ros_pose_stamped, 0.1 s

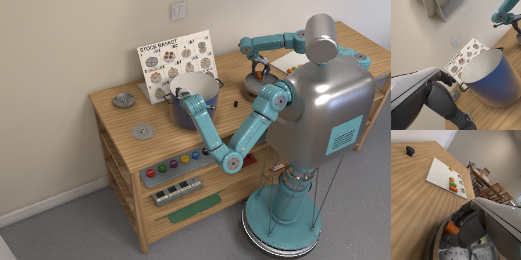R 518 -81 919, 0 0 -100, -34 -94 0, 33, tips 15 23 125, 21 71 125, 4 71 126. L 292 520 1092, 34 -6 -94, -92 16 -34, 96, tips 15 12 123, 21 -106 124, 4 -106 125. Base. Camera -748 1096 2128, 61 -37 -70, -50 -87 3
right_pose: {position: {x: 0.5177, y: -0.0813, z: 0.9186}, orientation: {x: 0.985, y: -0.172, z: 0.002, w: 0.001}}
right_gripper: {position: 0.0332}
right_thumb: {thumb_x: 0.0146, thumb_y: 0.0228, thumb_z: 0.1248}
right_index: {index_x: 0.0215, index_y: 0.0707, index_z: 0.1250}
right_middle: {middle_x: 0.0037, middle_y: 0.0713, middle_z: 0.1257}
left_pose: {position: {x: 0.2925, y: 0.5203, z: 1.0920}, orientation: {x: -0.633, y: 0.754, z: -0.134, w: 0.112}}
left_gripper: {position: 0.0960}
left_thumb: {thumb_x: 0.0151, thumb_y: 0.0120, thumb_z: 0.1231}
left_index: {index_x: 0.0212, index_y: -0.1056, index_z: 0.1242}
left_middle: {middle_x: 0.0041, middle_y: -0.1062, middle_z: 0.1253}
base: {forward: 0.0000, left: 0.0000, turn_left: 0.000}

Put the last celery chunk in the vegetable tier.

right_pose: {position: {x: 0.5173, y: -0.0916, z: 0.9495}, orientation: {x: 0.986, y: -0.164, z: 0.003, w: 0.001}}
right_gripper: {position: 0.0346}
right_thumb: {thumb_x: 0.0156, thumb_y: 0.0217, thumb_z: 0.1239}
right_index: {index_x: 0.0214, index_y: 0.0716, index_z: 0.1250}
right_middle: {middle_x: 0.0038, middle_y: 0.0717, middle_z: 0.1257}
left_pose: {position: {x: 0.2924, y: 0.5202, z: 1.0921}, orientation: {x: -0.633, y: 0.754, z: -0.134, w: 0.112}}
base: {forward: -0.0002, left: -0.0002, turn_left: 0.000}
